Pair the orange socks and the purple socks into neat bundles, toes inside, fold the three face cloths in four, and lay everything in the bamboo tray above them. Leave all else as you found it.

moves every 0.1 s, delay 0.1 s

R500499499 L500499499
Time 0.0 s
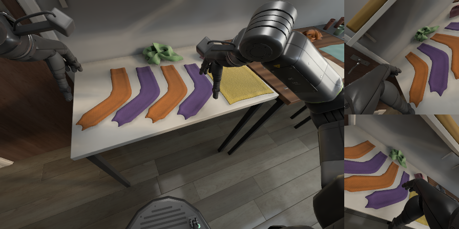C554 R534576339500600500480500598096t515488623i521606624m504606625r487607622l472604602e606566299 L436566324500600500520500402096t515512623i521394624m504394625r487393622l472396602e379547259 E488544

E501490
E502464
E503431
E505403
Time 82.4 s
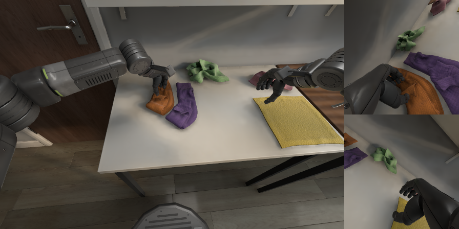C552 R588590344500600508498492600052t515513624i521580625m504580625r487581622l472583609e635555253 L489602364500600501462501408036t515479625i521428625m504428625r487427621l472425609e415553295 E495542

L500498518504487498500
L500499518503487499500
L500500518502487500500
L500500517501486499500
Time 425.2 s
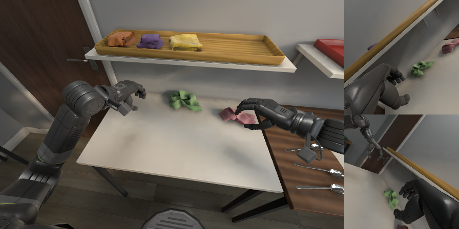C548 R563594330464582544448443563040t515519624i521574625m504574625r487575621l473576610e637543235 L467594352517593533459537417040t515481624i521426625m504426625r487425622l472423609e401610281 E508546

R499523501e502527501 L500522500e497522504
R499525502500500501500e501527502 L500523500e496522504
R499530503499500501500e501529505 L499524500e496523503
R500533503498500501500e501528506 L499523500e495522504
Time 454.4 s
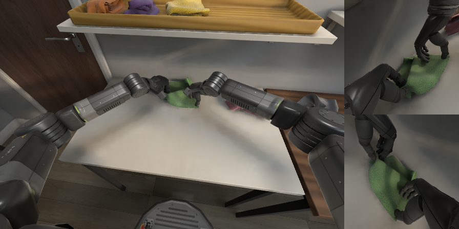C551 R528631377498600505471495596040t513519624i521574625m504574625r487575621l473576610e589574294 L491623383517595526448531420001t519465625i524449626m507449627r487453622l472451609e408587302 E508546

Rt503501501
R501505498
Rt504501501
hold
R501505498
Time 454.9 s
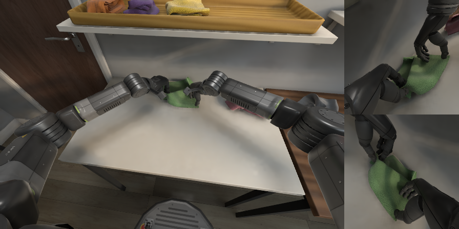C551 R528630377499600505471495596040t514519625i521574625m504574625r487575621l473576610e589574294 L491623383517595526448531420001t519465625i524449626m507449627r487453622l472451609e408587302 E508546

Rt504501500
hold
Rt503505500i500498500m500497500r500497500l500499500
Rt501506500i500496500m500495500r500495500l500497500
R500505499i500496500m500495500
R500504499t501506500i500496500m500495500r500495500l500496500
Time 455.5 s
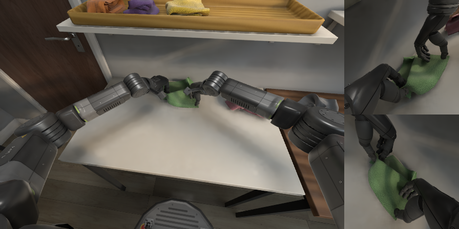C551 R528630377499600505471495596034t514522625i521571625m504570625r487571621l472574610e589574294 L491623383517595526448531420001t519465625i524449626m507449627r487453622l472451609e408587302 E508546

Ri500496500m500495500r500495500l500496500
R501504499t501505500i500496500m500495500r500495500l500496500
Rt501505500i500496500m500495500r500495500l500495500
Rt501506500i500496500m500495500r500495500l500495500
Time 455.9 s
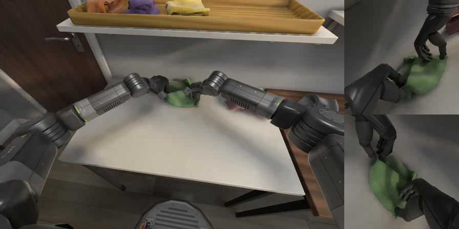C551 R527630377499600505471495596025t514525625i521566625m504565626r487565621l472569610e589574293 L491623383517595526448531420001t519465625i524449626m507449627r487453622l472451609e408587302 E508546

Rt501506500i500496500m500494500r500495500l500494500
Rt500506499i500496500m500494499r500495500l500494500
Rt500506499i500496500m500494499r500495500l500494500
Rt500506500i500496500m500494500r500495500l500494499
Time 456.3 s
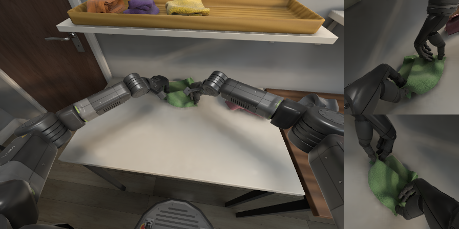C551 R527630377498600505471495596014t515531624i521561625m504559625r487559622l472561610e589574293 L491623383517595526448531420001t519465625i524449626m507449627r487453622l472451609e408587301 E508546

Ri500495500m500495500r500495500l500494499
Rt500503500i500495500m500494500r500495500l500494500
R502505498t500506500i500495500m500493499r500494500
Rt500502500i500494500m500493499r500494500l501495500
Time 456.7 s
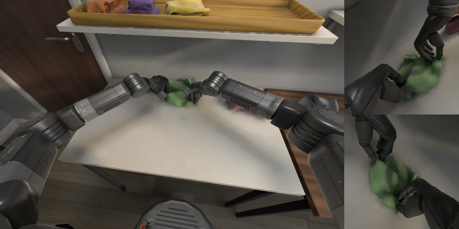C551 R527630377498600506471494596008t515534625i521557626m504555627r487553622l472554609e589574293 L491623383517595526448531420001t519465625i524449626m507449627r487453622l472451609e408587301 E508546

Ri500493500m500497499r500494500l501494500
Ri500492499
R501505498t500504499i500492498m501497499
Rt501516495i499490496m501494497
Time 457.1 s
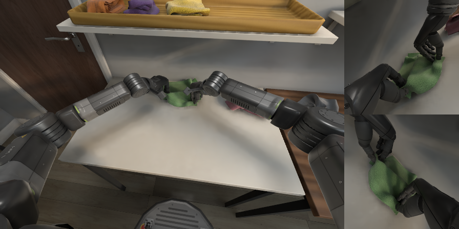C551 R527630377498600506471494596005t515533625i522553627m504553626r487548622l473549610e589574293 L491623383517595526448531420001t519465625i524449626m507449627r487453622l472451609e408587301 E508546

R502505497t502527490i498486494m501491496
Rt504535485i498482492m501489495
hold
R502505498
Rm500489495
